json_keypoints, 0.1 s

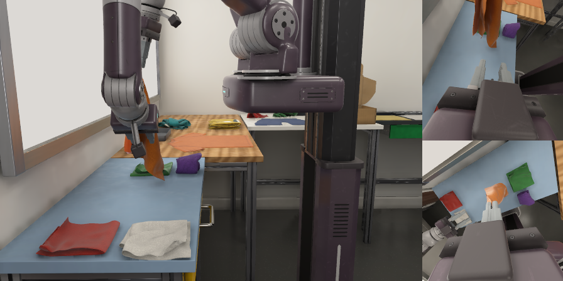R 389 -36 1162, 25 0 -97, -25 -97 -6, 2. L 352 155 984, 3 -84 -55, -100 -4 1, 32. Base. Camera 183 993 1136, 0 -98 -19, -100 0 -1
{"right": {"points": [359.5, -35.6, 1278.4, 391.9, -25.7, 1162.8, 386.5, -46.6, 1161.5]}, "left": {"points": [348.3, 255.3, 1049.4, 325.6, 154.0, 983.8, 377.7, 156.0, 983.4]}, "base": [0.0, 0.0, 0.000]}

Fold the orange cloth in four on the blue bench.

{"right": {"points": [359.4, -35.5, 1278.5, 392.0, -25.0, 1162.9, 386.3, -47.0, 1161.5]}, "left": {"points": [348.2, 255.4, 1049.4, 325.6, 154.1, 983.8, 377.6, 156.1, 983.4]}, "base": [0.1, -0.1, 0.000]}
